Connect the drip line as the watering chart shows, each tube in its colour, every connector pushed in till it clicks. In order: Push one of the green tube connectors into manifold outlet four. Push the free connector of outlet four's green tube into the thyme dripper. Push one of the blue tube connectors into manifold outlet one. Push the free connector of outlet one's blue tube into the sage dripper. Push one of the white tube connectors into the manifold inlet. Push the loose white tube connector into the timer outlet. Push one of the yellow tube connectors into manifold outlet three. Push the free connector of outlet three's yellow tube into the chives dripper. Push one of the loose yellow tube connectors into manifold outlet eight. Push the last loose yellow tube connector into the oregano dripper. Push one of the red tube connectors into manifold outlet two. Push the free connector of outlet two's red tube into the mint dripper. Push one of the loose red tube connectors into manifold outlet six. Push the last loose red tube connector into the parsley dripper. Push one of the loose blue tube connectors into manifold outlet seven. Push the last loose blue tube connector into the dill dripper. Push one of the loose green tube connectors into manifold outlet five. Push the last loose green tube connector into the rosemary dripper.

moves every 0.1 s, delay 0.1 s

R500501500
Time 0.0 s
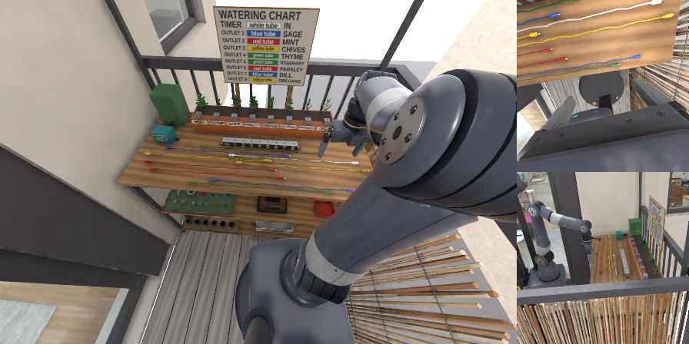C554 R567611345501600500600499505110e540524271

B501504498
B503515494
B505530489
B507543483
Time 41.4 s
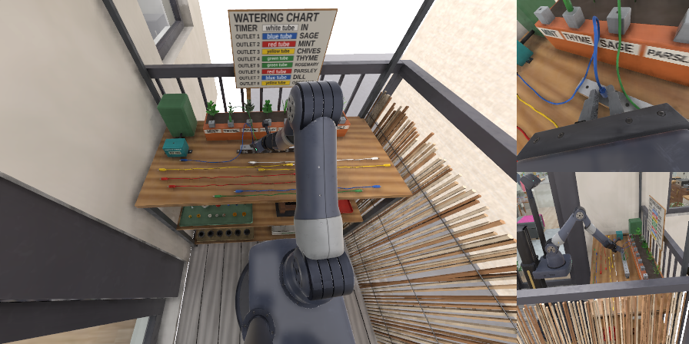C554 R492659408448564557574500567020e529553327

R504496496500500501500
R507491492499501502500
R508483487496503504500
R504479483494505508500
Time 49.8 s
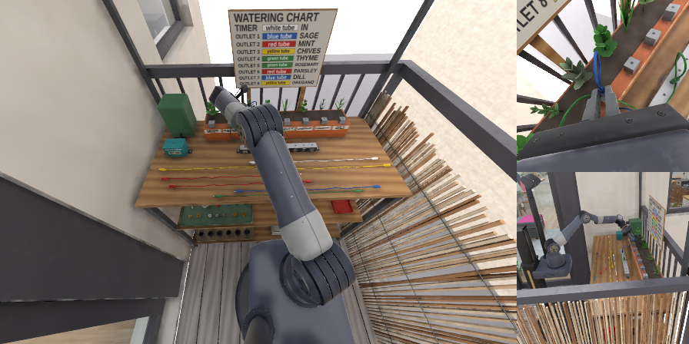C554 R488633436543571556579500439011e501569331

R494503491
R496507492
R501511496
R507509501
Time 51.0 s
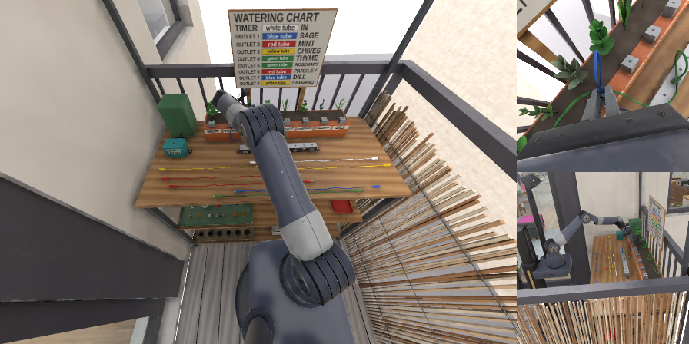C554 R489636435543571556579500439011e501569331

R498500499
hold
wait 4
R501502500
R501503500
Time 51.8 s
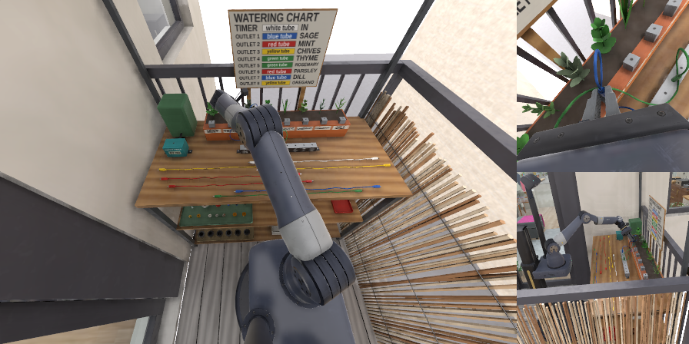C554 R488636435543571556579500439011e501570331

R501505500
R501506499
R501509499
R501511499
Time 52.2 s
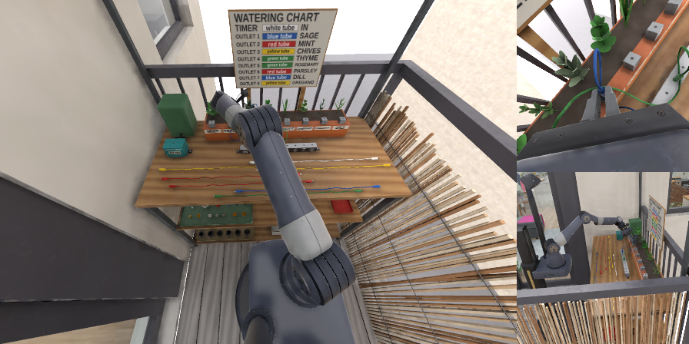C554 R489637435543570557579500439011e500570332

R501512499
R501513499
hold
hold
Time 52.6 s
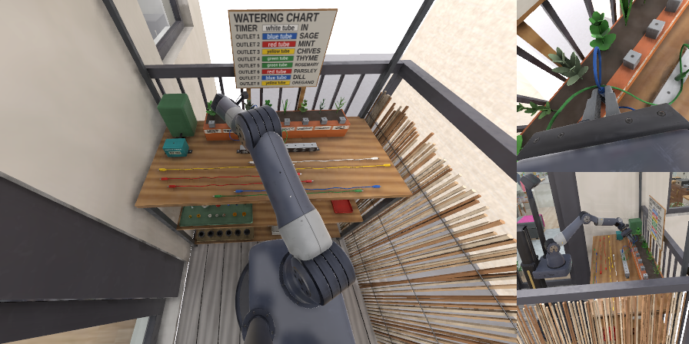C554 R488639435543570557579500439011e500571332

R500504498
R500500498
R500499498
hold
hold
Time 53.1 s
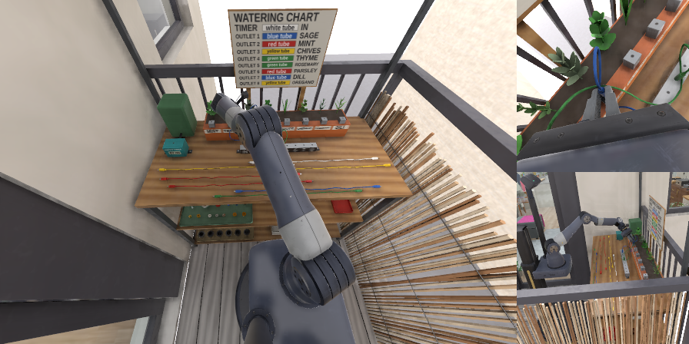C554 R488639435543571556579500439011e500571332

R500499498500500500515
R500499498500500500509
hold
hold
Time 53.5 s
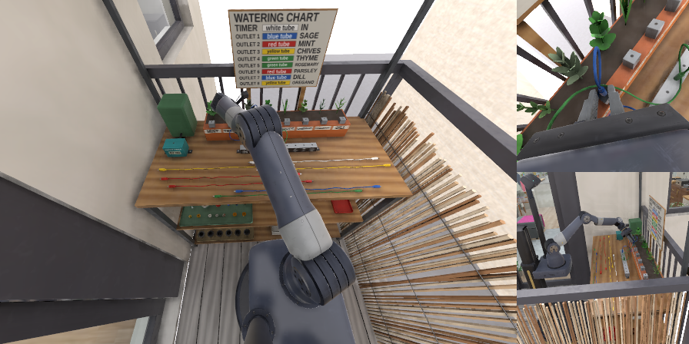C554 R488639435543571556579500439020e500570331

R499498498500500500506
R497494495499500499500
R496488489498499498500
R496483482497497496500
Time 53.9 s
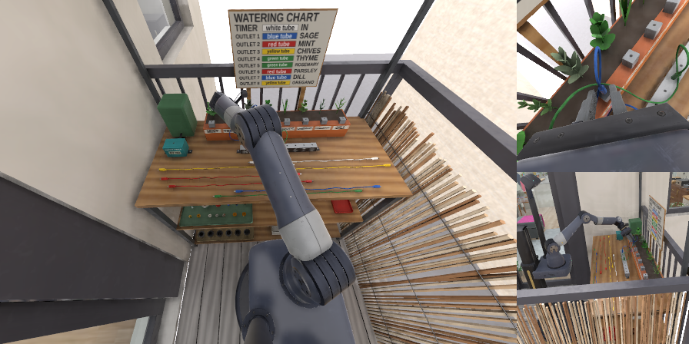C554 R487636432544571555580498440026e500568330

R508484477494494493500
R527492475491491489500
R545501474488489486500
R556507473485488484500
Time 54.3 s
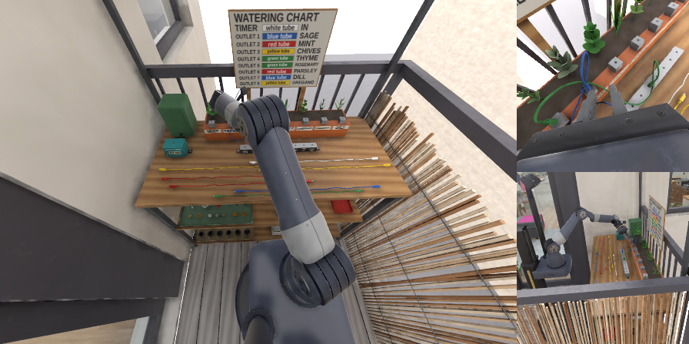C554 R497632422548570552585478452026e505557324

R562509473484487483500
R562509474483487484500
R562509473482487485500
R561509473482487486500
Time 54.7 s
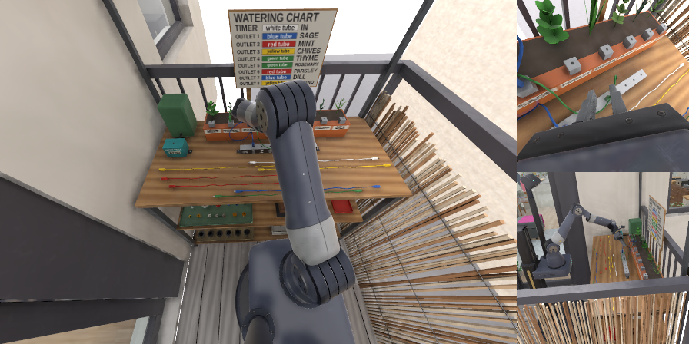C554 R527636409556570544582446482026e515548319

R562509473482487486500
R562509474481486486500
R562510475480486487500
R562510476480487488500
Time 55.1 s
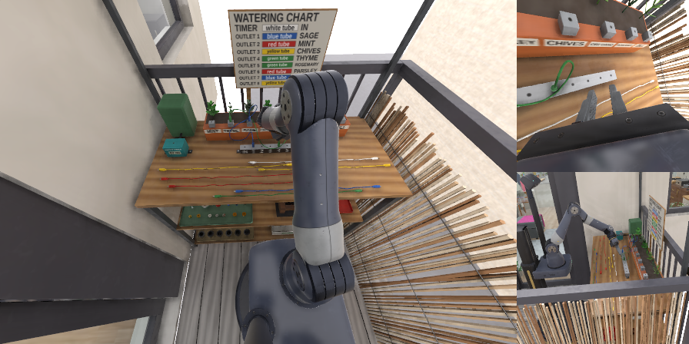C554 R554640399562570536569430517026e526543317

R562511480479486489500
R563511487477485489500
R565513494476485489500
R566514499475484489500
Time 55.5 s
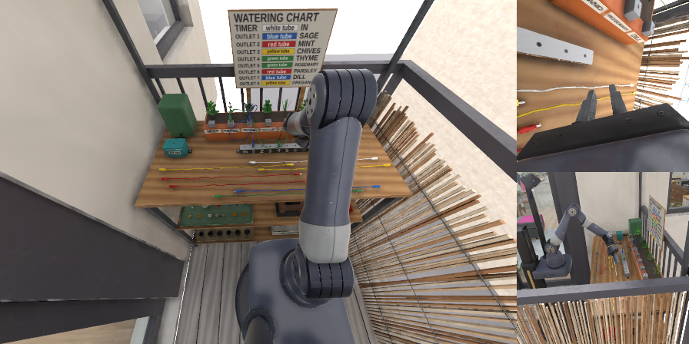C554 R582645394567570525550433555026e538545319

R565514502474483491500
R565514503474483492500
R565514502474483493500
R565515502474483494500
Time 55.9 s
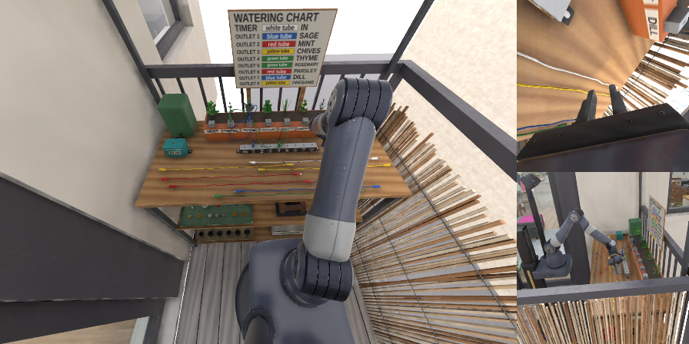C554 R610651395569571514526458587026e552552325

R565515502474484495500
R563516502475484496500
R556518500478486498500
R548521497483489499500
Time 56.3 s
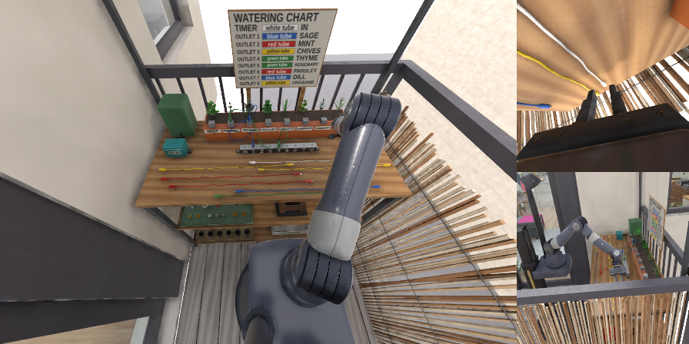C554 R636658395570571503504491600026e566565331

R536520497489492499500
R522515497494495499500
R511509498497498499500
R504504499499499500500
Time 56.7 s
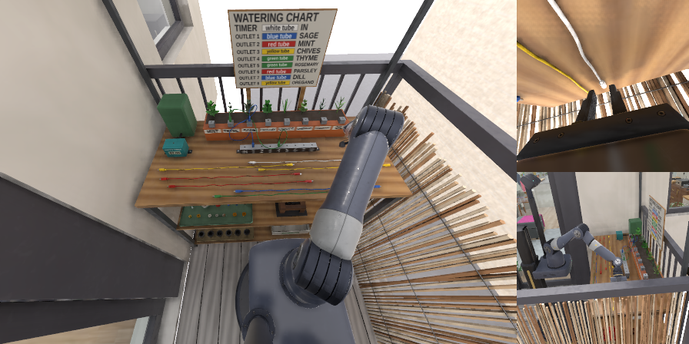C554 R645664393571571501498500600026e573572333

hold
hold
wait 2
R506504500500500500492
R512508500
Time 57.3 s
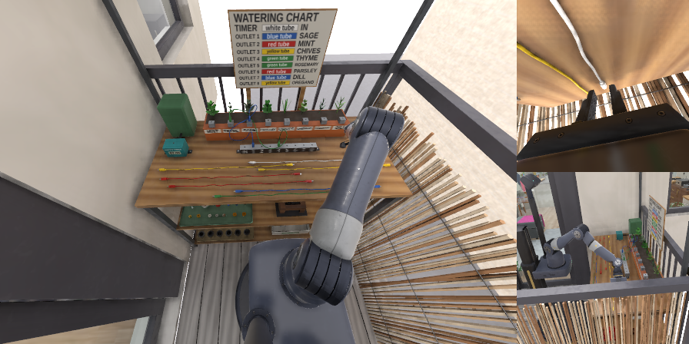C554 R646664394570571501498500600021e574573333

R516513500
R515515500
R510513500
R504509500501499499500
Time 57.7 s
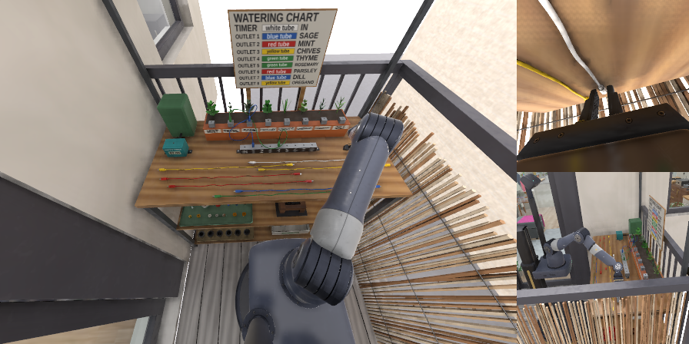C554 R652670394570571501498500600018e578579334

hold
R499503499500500500500
hold
R499503499500500501482
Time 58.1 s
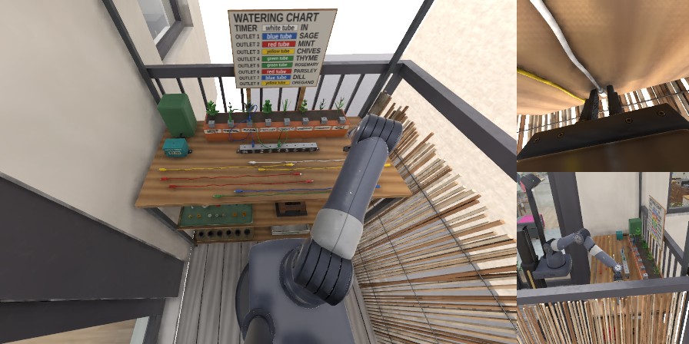C554 R652670394571570502497500600018e578579334

hold
hold
R500503500
hold
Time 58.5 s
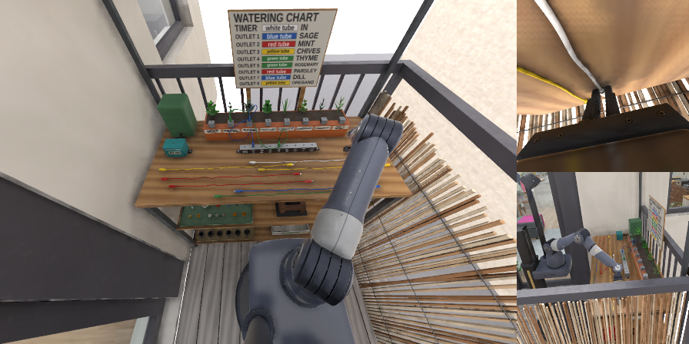C554 R652670394571571502497500600011e578579334

hold
R500490500500500503500
R499477500500500507500
R497467500500500513500
R493468501500500516500
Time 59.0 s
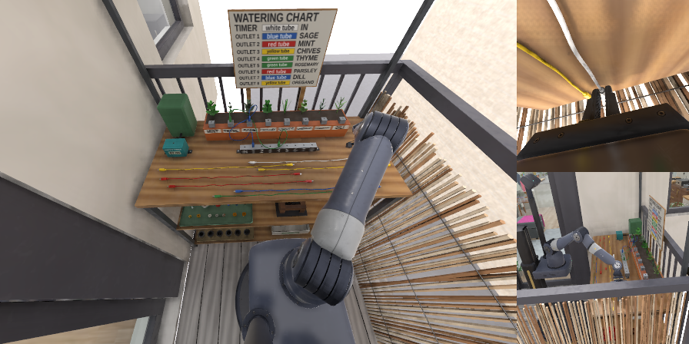C554 R651662394563578502497500600011e578573330

R494478501500500511500
R497492500
hold
hold
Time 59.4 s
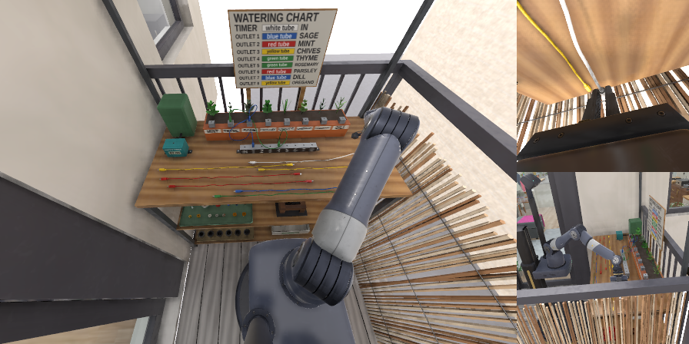C554 R650656394555583502497500600011e578570328

R490498501500501503500
R478494501500503507500
R460488502500505512500
R446483503500507516500
R436481504501509519500
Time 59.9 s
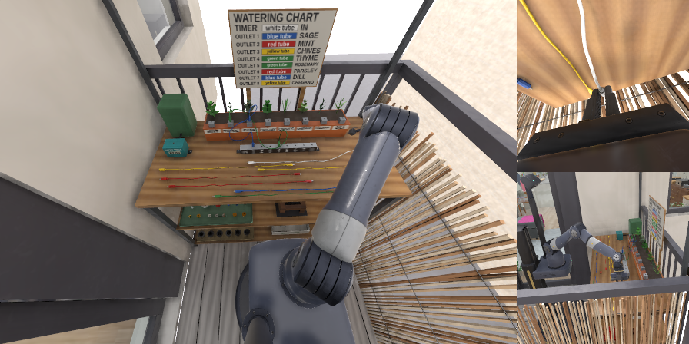C554 R637652395544590499503500600011e573565328

R433481504501509521500
R432480504502509521500
R433480504503509521500
R432482504503509520500
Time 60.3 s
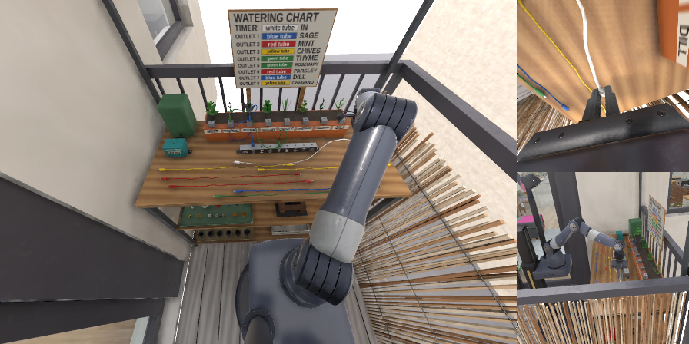C554 R609644397516599498516499599011e566557325

R431485505503509519500
R429490506504510518500
R430496505505510516500
R429499506505509515500
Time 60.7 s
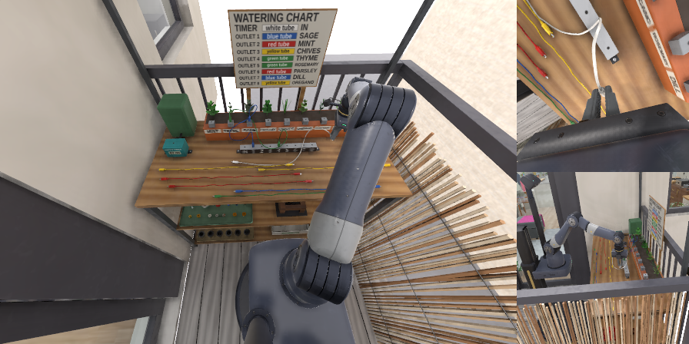C554 R579638399489599504529500596011e558551322

R429499506505509514500
R429500506505510514500
R429499506506510514500
R429500506507509513500
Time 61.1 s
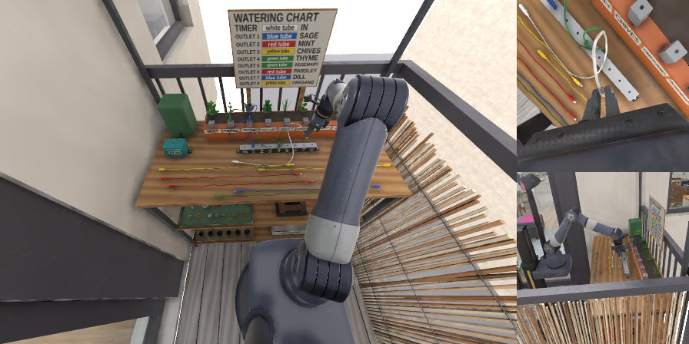C554 R548638402471595514542500591011e549546319

R430500506507509513500
R430500507507510513500
R432501506508510512500
R434505505508509511500
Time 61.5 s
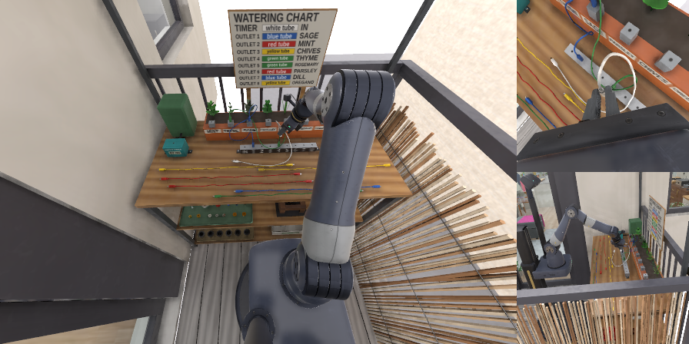C554 R518637405457586528554500584011e539543317

R440511505507508510500
R448520505506507508500
R455526503506507507500
R462529502505506505500
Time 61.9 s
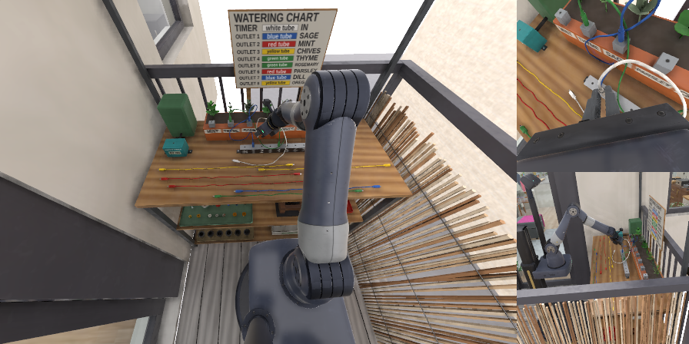C554 R491644407449575543564500577011e529546320

R470528502504505504500
R481522501
R492514500501502501500
R498507499
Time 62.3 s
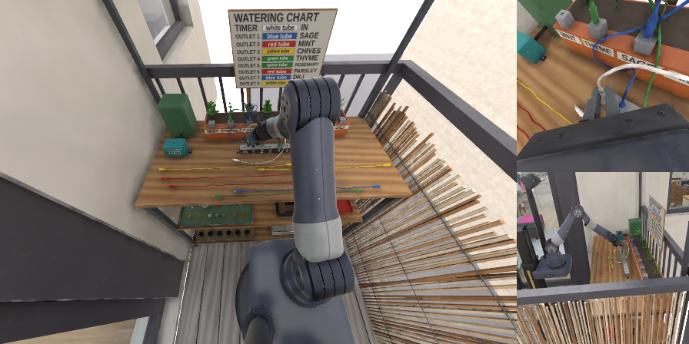C554 R482653408448571548568500573011e524550324

hold
hold
hold
hold
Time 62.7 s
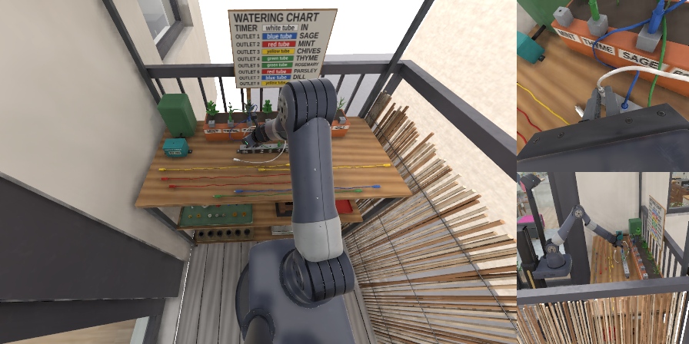C554 R481654408448571548568500573011e524551324

hold
hold
hold
hold
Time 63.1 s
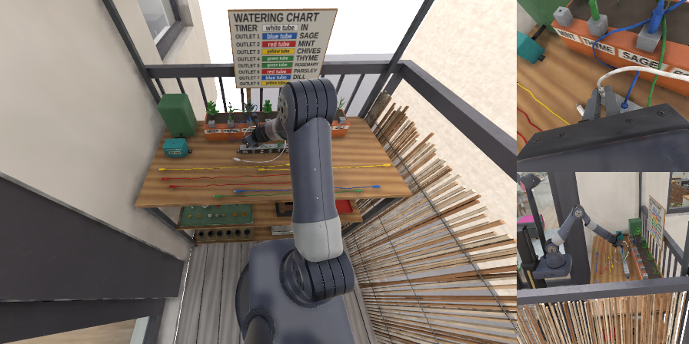C554 R482654408448571548568500573011e524551324

hold
hold
hold
hold
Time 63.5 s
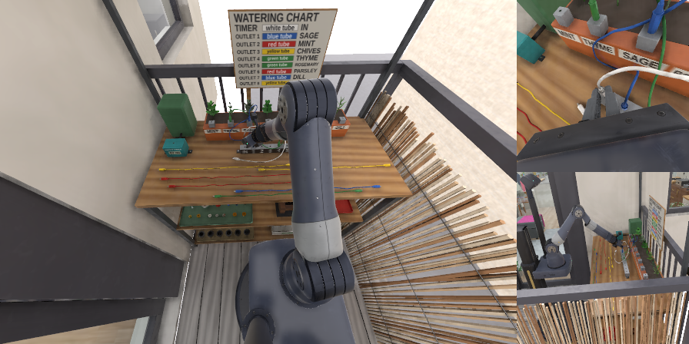C554 R482654408448571548568500573011e524551324

hold
hold
hold
R500506499
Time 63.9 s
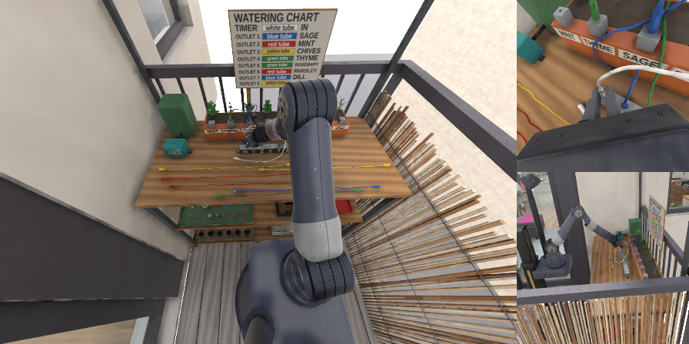C554 R482654408448571548568500573011e524551324

R500511498
R500510499
R500507499
R500506500
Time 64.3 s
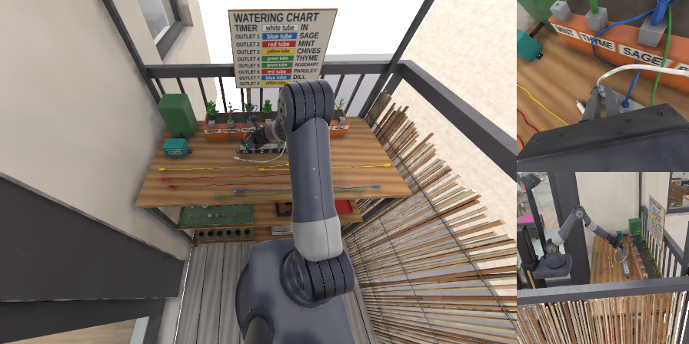C554 R481657408448571548568500573011e523552326

R500507499
R500508500
R500510500
R500512499
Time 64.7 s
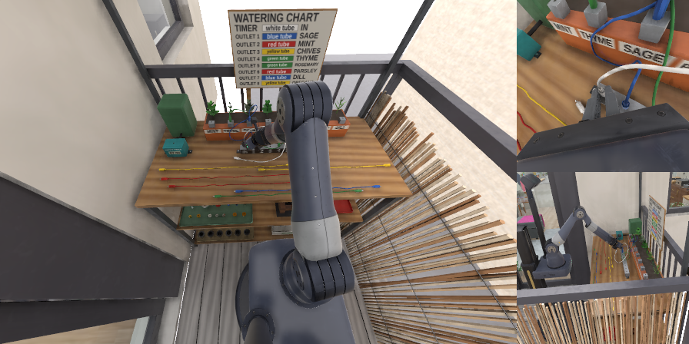C554 R481659408448570549568500573011e523554327

R501512499
R501510499
R501508499
R501504499
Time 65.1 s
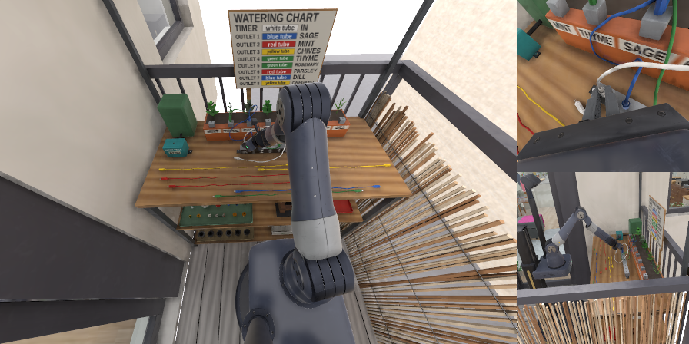C554 R481660408447569549568500573011e523554328

R501500499
hold
R501499499
hold
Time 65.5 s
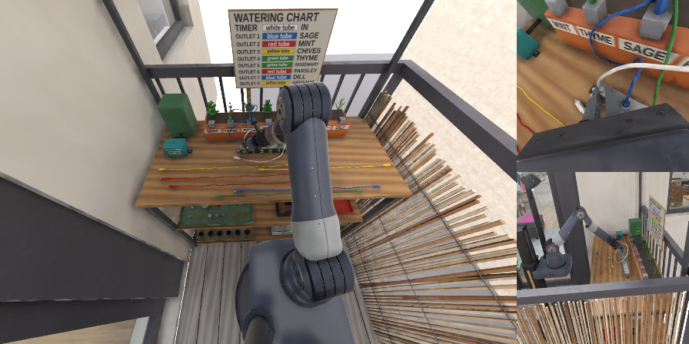C554 R481660408448571548568500573011e523554327

hold
hold
hold
hold
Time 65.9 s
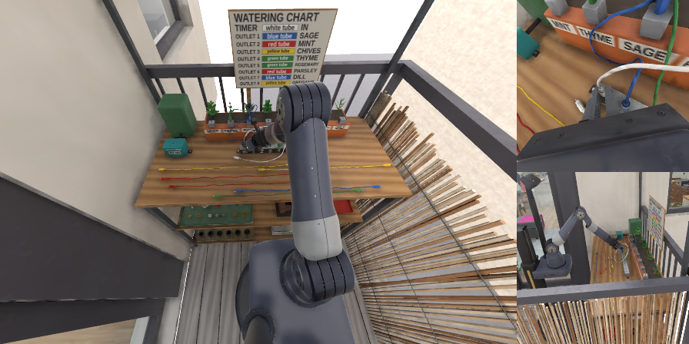C554 R481660408448571548568500573011e523554327

hold
hold
hold
R501499499500500500514
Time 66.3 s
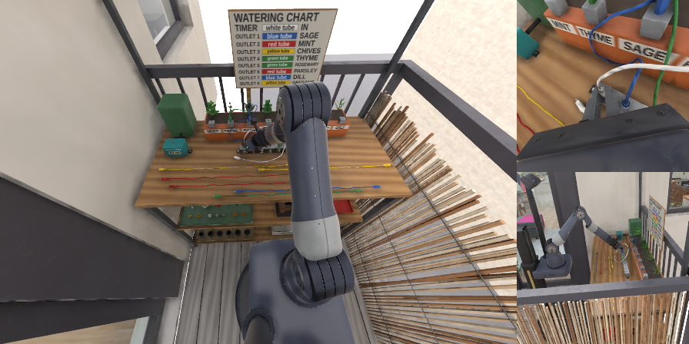C554 R481660408448571548568500573011e523554327

R501499499500500500509
hold
hold
R501500499500500500506
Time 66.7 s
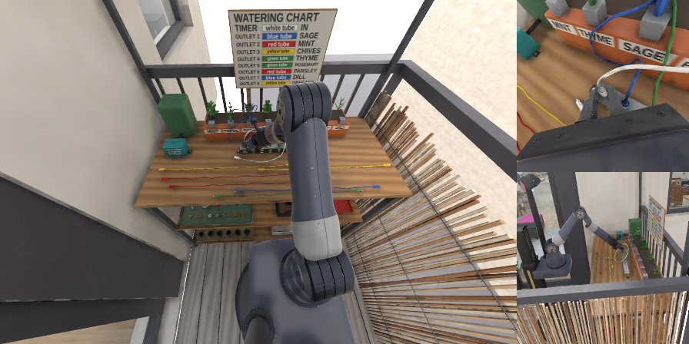C554 R481659408448571548568500573020e523554327

R504496496
R507491492499501502500
R511483487496505504500
R513479484492509507500
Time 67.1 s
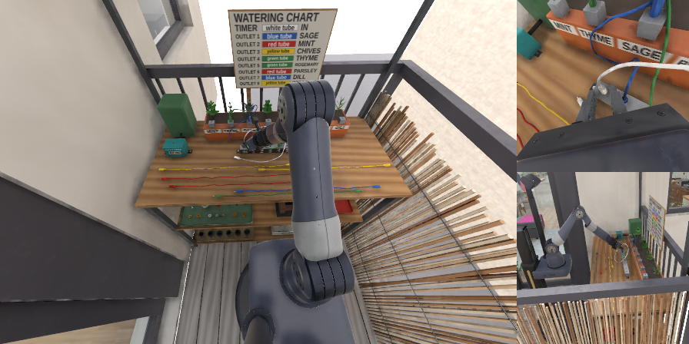C554 R484656405448570548569502572026e525550323

R509480483485516513500
R504485484479522518500
R498488485475526520500
R496489487472529522500
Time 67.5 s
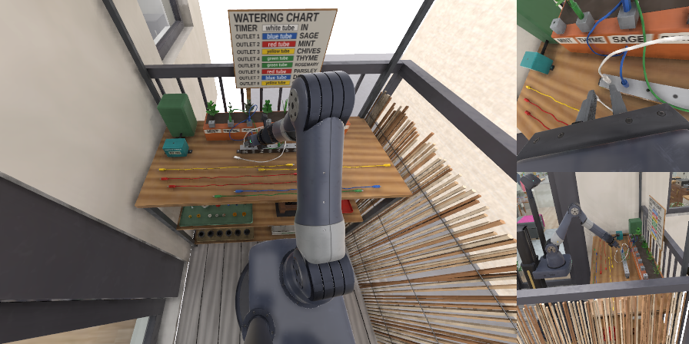C554 R487648398445571545582533547026e528543317

R495490487471530522500
R496491487471530521500
R495494489470530520500
R495498491469531520500
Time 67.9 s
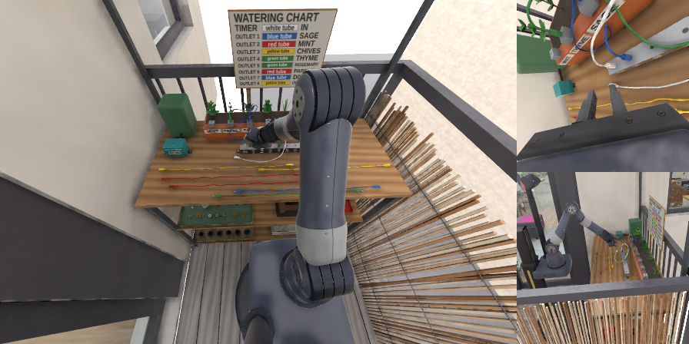C554 R485644393441571539573567488026e529541314

R495505495468531519500
R496511499468531518500
R496515502468531518500
R496516502468530517500
